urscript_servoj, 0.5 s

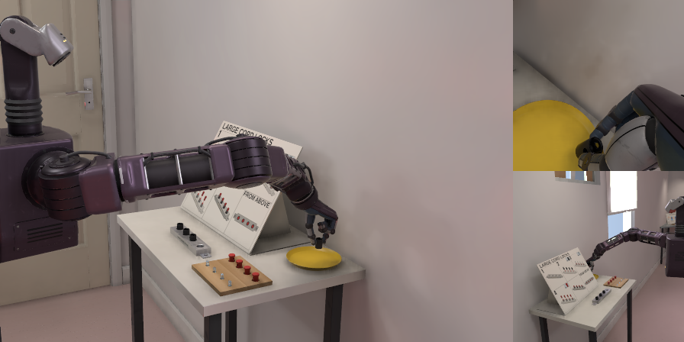R joints 100 29 -121 70 71 -49 67, 668 -182 61, 1 0 -100, 98 -22 1, 6, tips 13 26 105, 13 52 105, 6 37 58, -8 34 52, -18 33 47. Torso joints 577. Base. Camera -300 -1129 583, 61 75 -25, 78 -63 2
servoj([1.7473, 0.5120, -2.1067, 1.2227, 1.2425, -0.8478, 1.1747])
rq_move(236)
set_thumb([0.013, 0.026, 0.105])
set_index([0.013, 0.052, 0.105])
set_middle([0.006, 0.037, 0.058])
set_ring([-0.008, 0.034, 0.052])
set_little([-0.018, 0.033, 0.047])
set_torso([0.577])
set_base([0.000, 0.000, 0.0000])

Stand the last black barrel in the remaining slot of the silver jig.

servoj([1.8645, 0.6335, -2.1216, 1.7879, 1.0418, -0.9195, 1.3811])
rq_move(255)
set_thumb([0.013, 0.031, 0.104])
set_index([0.014, 0.047, 0.104])
